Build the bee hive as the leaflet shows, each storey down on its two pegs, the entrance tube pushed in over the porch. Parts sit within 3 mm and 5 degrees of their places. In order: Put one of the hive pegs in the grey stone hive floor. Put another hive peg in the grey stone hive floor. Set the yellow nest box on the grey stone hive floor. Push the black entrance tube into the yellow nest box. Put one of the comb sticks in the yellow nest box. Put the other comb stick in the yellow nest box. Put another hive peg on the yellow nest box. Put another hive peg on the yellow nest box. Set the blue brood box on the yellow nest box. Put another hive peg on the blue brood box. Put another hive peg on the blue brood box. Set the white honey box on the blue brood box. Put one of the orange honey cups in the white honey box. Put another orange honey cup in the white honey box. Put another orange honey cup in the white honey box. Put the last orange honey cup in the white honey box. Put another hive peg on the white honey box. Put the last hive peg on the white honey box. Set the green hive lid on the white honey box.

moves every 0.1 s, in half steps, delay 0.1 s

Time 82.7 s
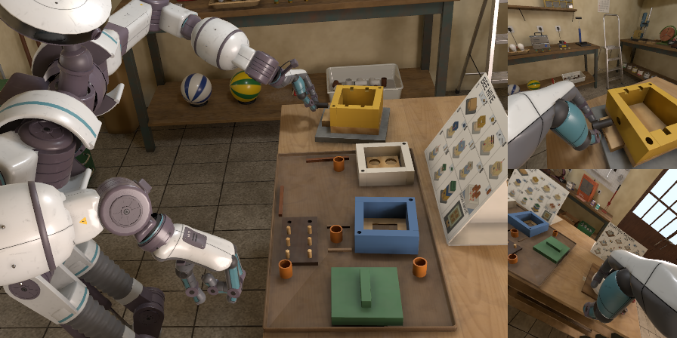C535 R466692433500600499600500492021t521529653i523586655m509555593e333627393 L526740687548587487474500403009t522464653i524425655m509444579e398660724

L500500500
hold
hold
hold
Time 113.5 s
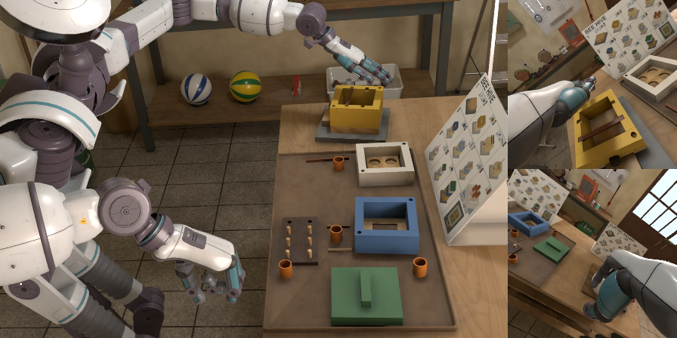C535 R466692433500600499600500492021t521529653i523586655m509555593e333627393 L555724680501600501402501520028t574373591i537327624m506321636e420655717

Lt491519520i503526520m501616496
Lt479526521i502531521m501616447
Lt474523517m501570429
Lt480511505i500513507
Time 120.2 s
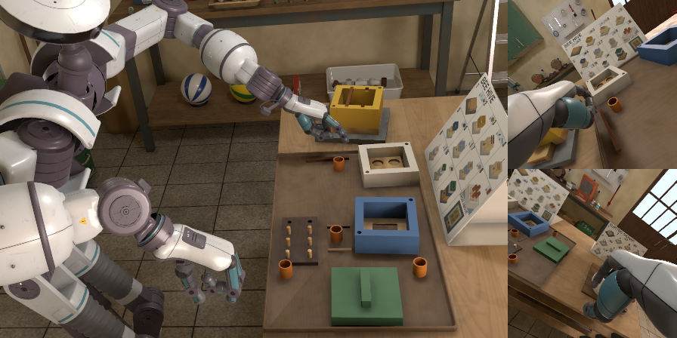C535 R466692433500600499600500492021t521529653i523586655m509555593e333627393 L529746636520598498402520508000t544404618i540364649m507450580e414667719

L510528500
L503522500
L500512500
hold
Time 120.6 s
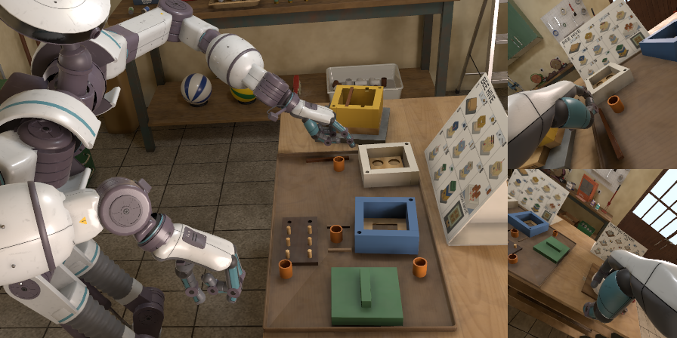C535 R466692433500600499600500492021t521529653i523586655m509555593e333627393 L531752636520598498402521508000t544404618i540364649m507450580e415669718

L500502500
hold
hold
hold
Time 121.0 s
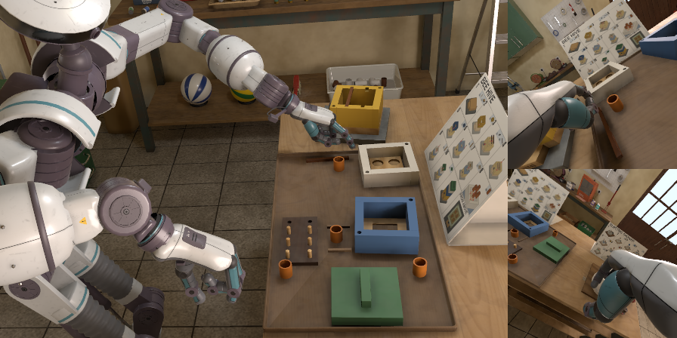C535 R466692433500600499600500492021t521529653i523586655m509555593e333627393 L531752636521598498402521508000t544404618i540364649m507450580e415669718

L498516501
L497530500502500499500e508506497
L499534498
L502526499
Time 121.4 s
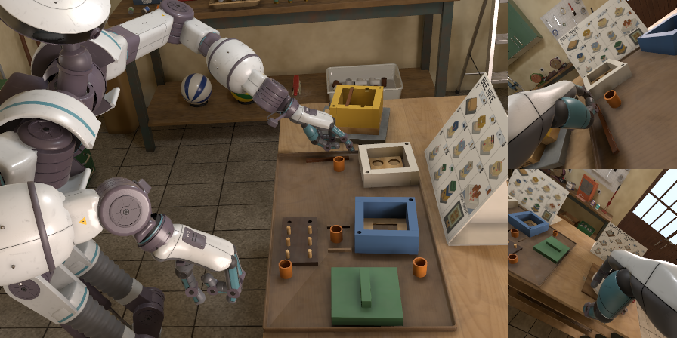C535 R466692433500600499600500492021t521529653i523586655m509555593e333627393 L531757636521598499403521508000t544404618i540364649m507450580e416670717

L500522500
L500516500
L500510500
L497504500
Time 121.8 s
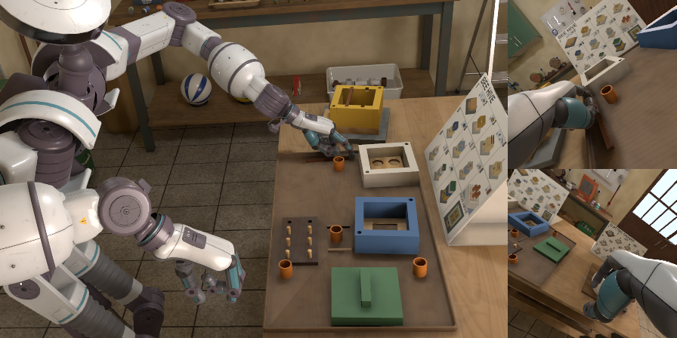C535 R466692433500600499600500492021t521529653i523586655m509555593e333627393 L531761636521598498403521508000t544404618i540364649m507450580e417672717

L487500499
L474500499
L469500498
L470500497
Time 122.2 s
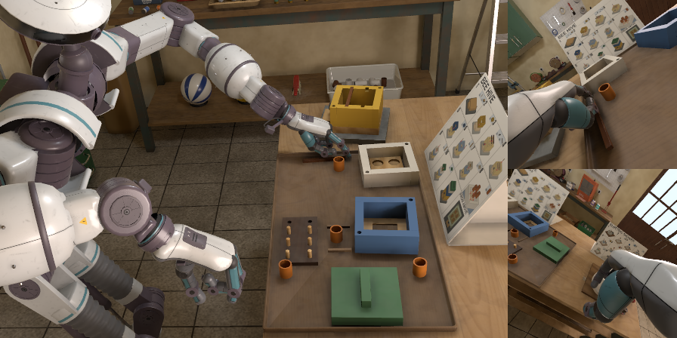C535 R466692433500600500600500492021t521529653i523586655m509555593e333627393 L527761636521598499403521508000t544404618i540364649m507450580e414672718

L470500497
L469500498
L470500497
L476500498
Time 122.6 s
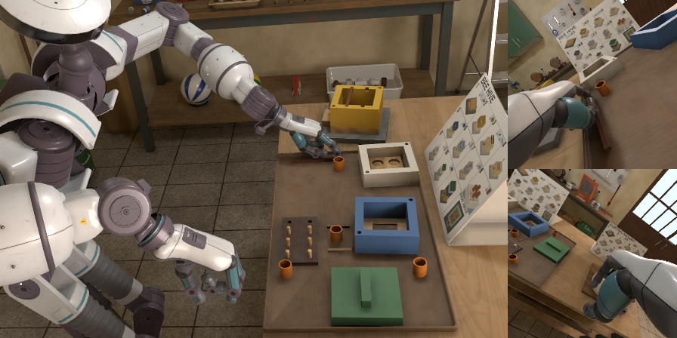C535 R466692433500600500600500492021t521529653i523586655m509555593e333627393 L520761636521598499403521508000t544404618i540364649m507450580e410672719

L484500499
hold
hold
hold
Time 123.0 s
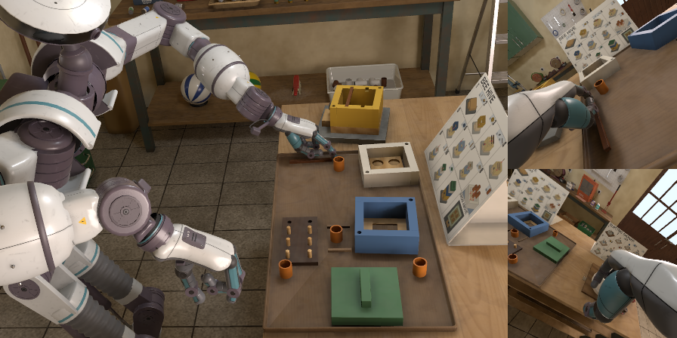C535 R466692433500600499600500492021t521529653i523586655m509555593e333627393 L518760635521598499403521508000t544404618i540364649m507450580e408672720

hold
L502484499
L503462500e498478504
L504442502
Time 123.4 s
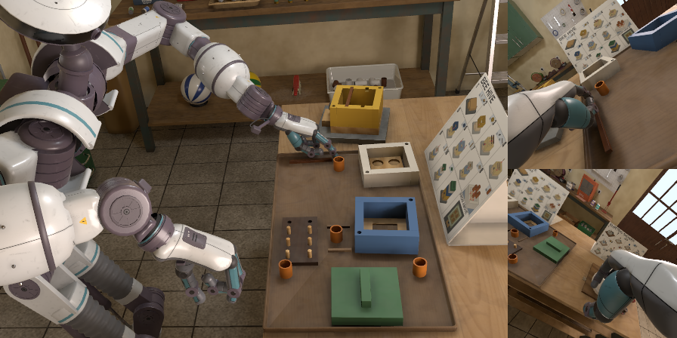C535 R466692433500600499600500492021t521529653i523586655m509555593e333627393 L519757635521598498403521508000t544404618i540364649m507450580e408670720

L503434500
L500446500
L500460500
L500482500
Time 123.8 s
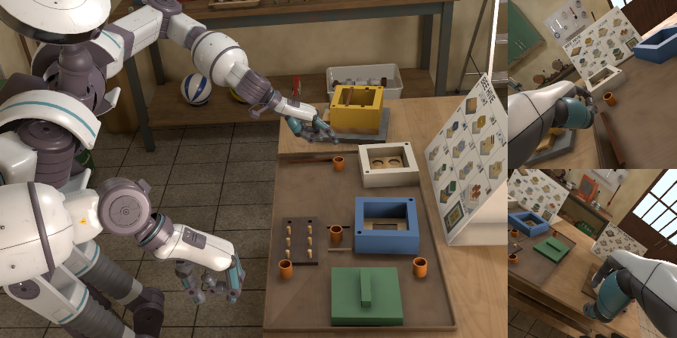C535 R466692433500600499600500492021t521529653i523586655m509555593e333627393 L519745635521598498403521508000t544404618i540364649m507450580e406666721

hold
hold
L500500500
L496500501
L481500504
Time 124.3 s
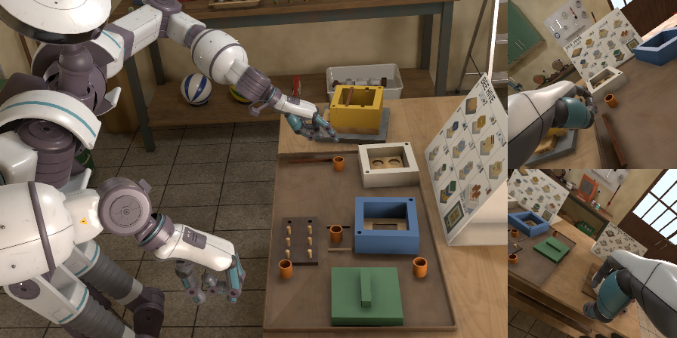C535 R466692433500600499600500492021t521529653i523586655m509555593e333627393 L519744635521598498403521508000t544404618i540364649m507450580e405666722

L460500507500498500500
L437500512500494500500
L422502515500492500500
L429512515500494500500
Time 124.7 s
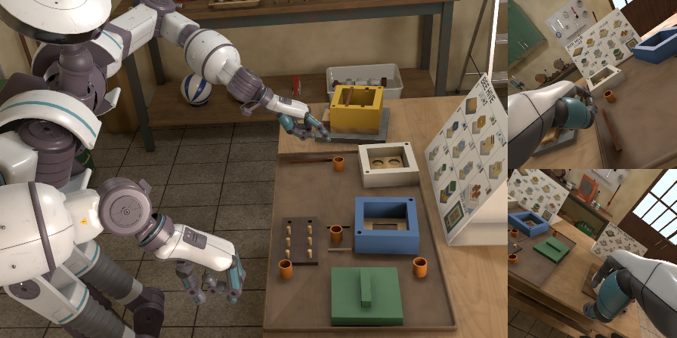C535 R466692433500600500600500492021t521529653i523586655m509555593e333627393 L508745638521598499402521505000t544404618i540364649m507450580e395664724

L450524509500496500500
L475532503
L493534500
L500522500
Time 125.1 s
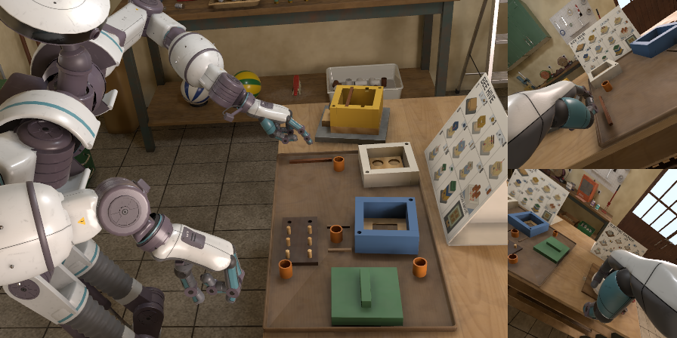C535 R465692433500600500600500492021t521529653i523586655m509555593e333627393 L499750639522598500402522503000t544404618i540364649m507450580e391665725

L500508500
hold
hold
hold
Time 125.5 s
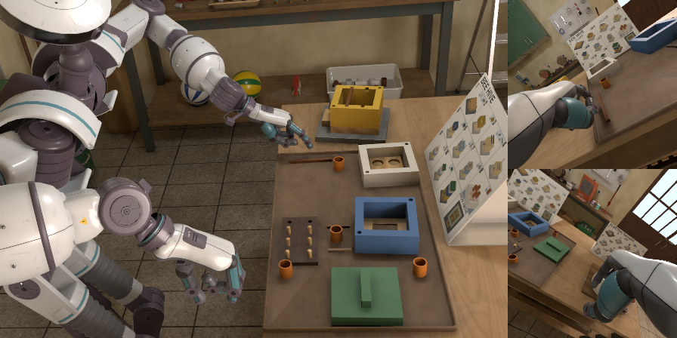C535 R466692433500600499600500492021t521529653i523586655m509555593e333627393 L499751639521598500402521503000t544404618i540364649m507450580e391665725

hold
L502516499e509500498
L500530500498500501500e515500497
L501534502e512508496
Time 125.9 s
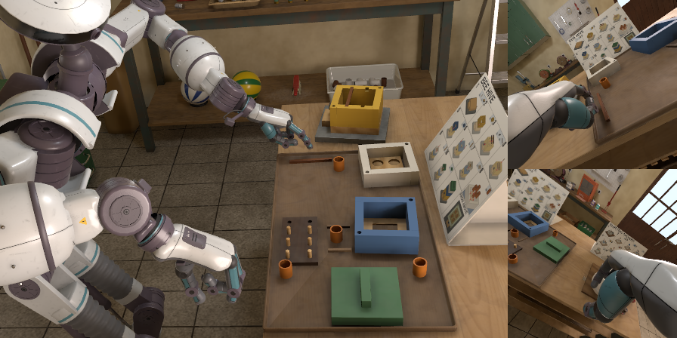C535 R466692433500600499600500492021t521529653i523586655m509555593e333627393 L499754639521598499402521503000t544404618i540364649m507450580e393665724

L501530502
L500524500
L498518501
L500510500
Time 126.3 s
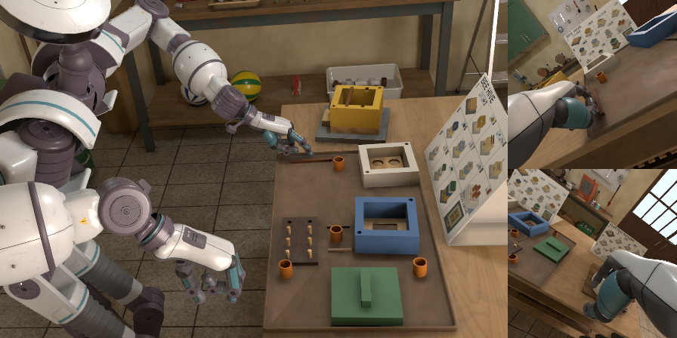C535 R466692433500600499600500492021t521529653i523586655m509555593e333627393 L499760639521598499402521502000t544404618i540364649m507450580e394667724

L499502498
L497500490
L496500481
L497500475
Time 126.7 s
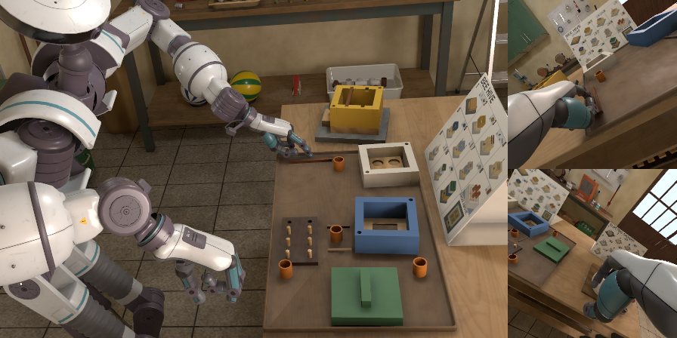C535 R466692433500600499600500492021t521529653i523586655m509555593e333627393 L499761638521598499402521503000t544404618i540364649m507450580e395668724

L497500475
L495500474
L495500474
L497500475
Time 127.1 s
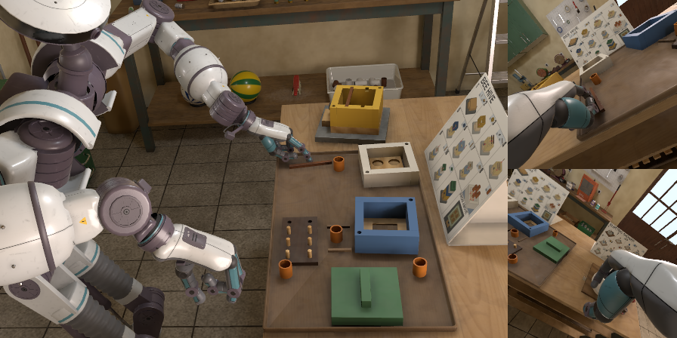C535 R466692433500600499600500492021t521529653i523586655m509555593e333627393 L498761632521598499402521502000t544404618i540364649m507450580e399670723

L497500480
hold
L499500496
hold
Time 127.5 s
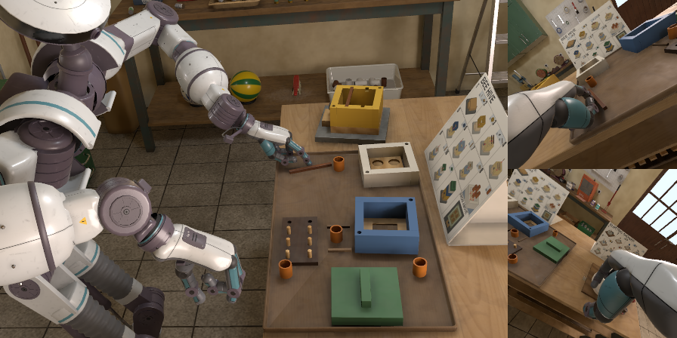C535 R466692433500600499600500492021t521529653i523586655m509555593e333627393 L497761629521598499402521502000t544404618i540364649m507450580e401672722

hold
L501488502
L502472503
L502460503
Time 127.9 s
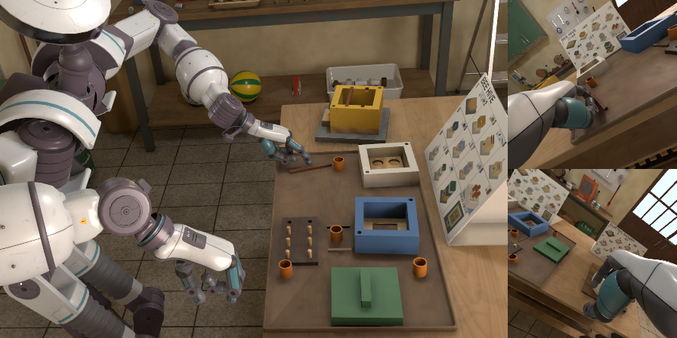C535 R466692433500600499600500492021t521529653i523586655m509555593e333627393 L498758629521598499402521502000t544404618i540364649m507450580e400671722

L500456503
L500462503e496480501
L500474500
L502488499
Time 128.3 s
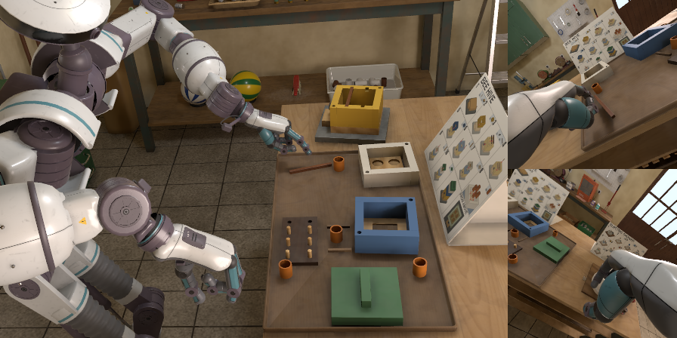C535 R466692433500600499600500492021t521529653i523586655m509555593e333627393 L498750629521598499402521502000t544404618i540364649m507450580e398667723

hold
hold
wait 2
Lt499508509i497501501m500500501
Lt496534529i491502503m501499504
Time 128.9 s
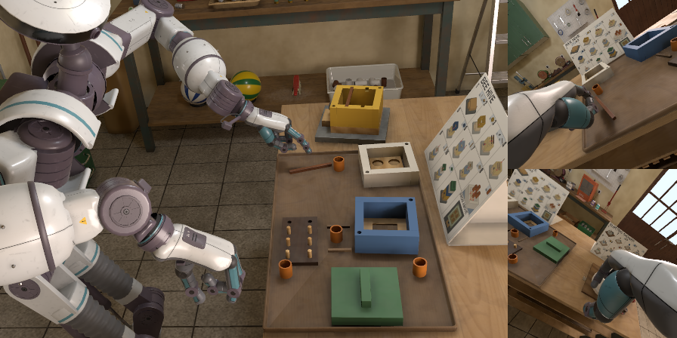C535 R466692433500600499600500492021t521529653i523586655m509555593e333627393 L498749629521598499402521503000t544406619i539364649m507450580e398667723

Lt489568538i489505504m501497508
Lt481594526i488506503m501498508
L500498500t484568510i491505501m500498507
Lt487546496i493503500m500498506
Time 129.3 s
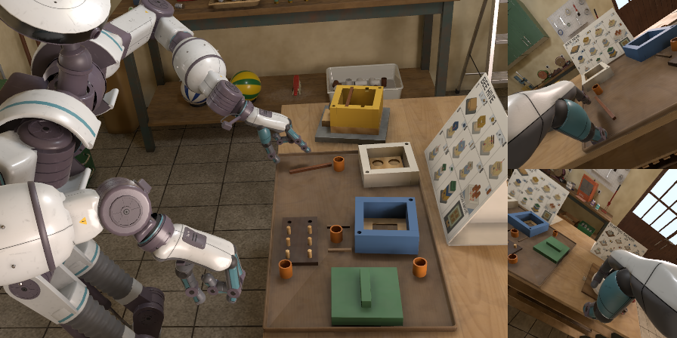C535 R466692433500600499600500492021t521529653i523586655m509555593e333627393 L498749629521598499402521503063t528493657i525370653m509448589e398667723

Lt493521495
Lt496512497
hold
Lt500496501i500501500
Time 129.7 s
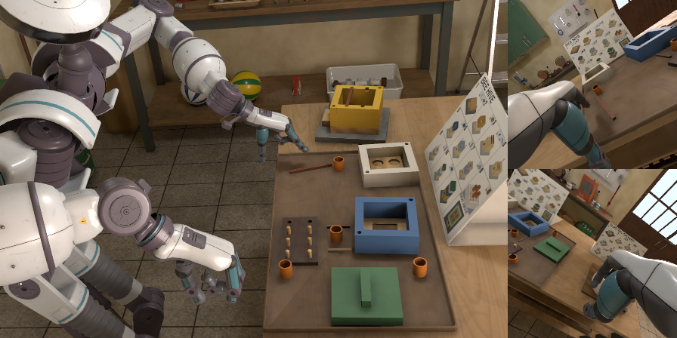C535 R466692433500600499600500492021t521529653i523586655m509555593e333627393 L498749629521598499402521503082t521513652i522376654m508446593e398667723

L504496499501506502500t500492501i499505500
L509488496502512503500t500489501i499507500
L514482495502520503500t500489500i500507499
L517478493502530503500t500489500
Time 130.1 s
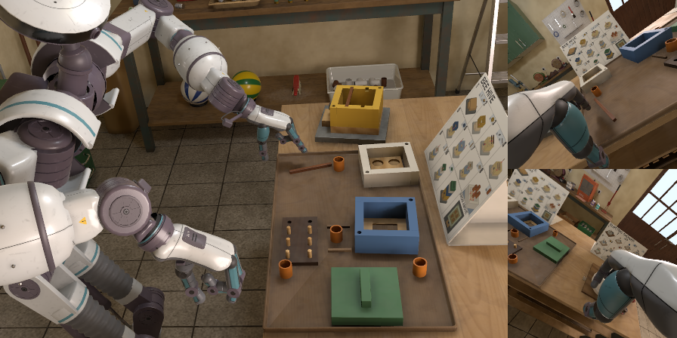C535 R466692433500600499600500492021t521529653i523586655m509555593e333627393 L499747629519598499403519511065t522502653i521386656m508446593e398665723

L518480494504534505500t500489500i500505499
L519484496502536506500t500490500i500507500
L518490494502538506500t500490496i500509496
L518494494504538505500t501489489i501511491
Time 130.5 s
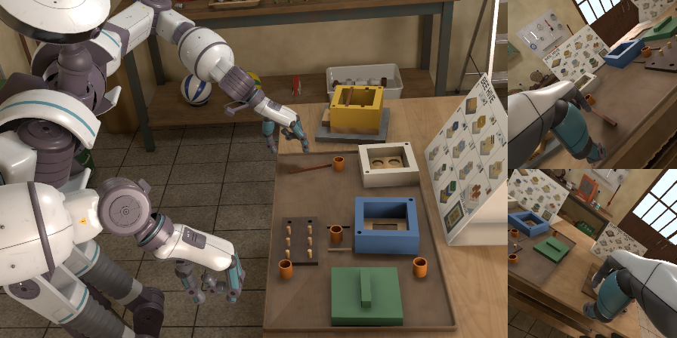C535 R466692433500600499600500492021t521529653i523586655m509555593e333627393 L503744627515599497409515538048t522489653i522395654m508446593e398662724

L520498493504538505500t502490484i502510486
L520500493502536506500t502492485i502509484
L517504493502536506500t501494490i502509489e531486492
L515504494504538505500t501492495i502509495e536480491
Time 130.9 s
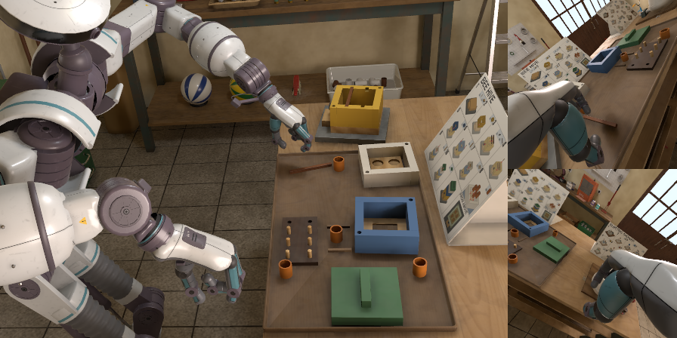C535 R466692433500600499600500492021t521529653i523586655m509555593e333627393 L507744625510599496422511562029t524477635i524408636m508446593e404660722

L515506494504538505500t500491498i501510499e539488489
L515508494503538508500t500491499i501510500
L517506493503538508500i501505500
L518506491504536505500t500495500i500504500
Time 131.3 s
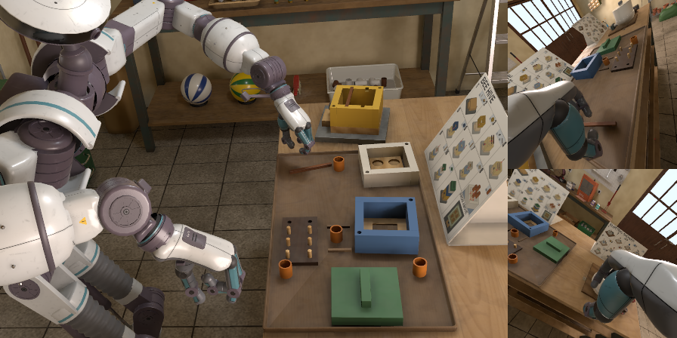C535 R466692433500600499600500492021t521529653i523586655m509555593e333627393 L510745624505600497443506582013t524467633i526420635m508446593e413658720

L518512491504536505500t500499500i500501500
L520512490504538505500t500503499i500504499m500500498
L523512491504536505500t500502500i500501500m500499500
L525514489504532505500t500498500
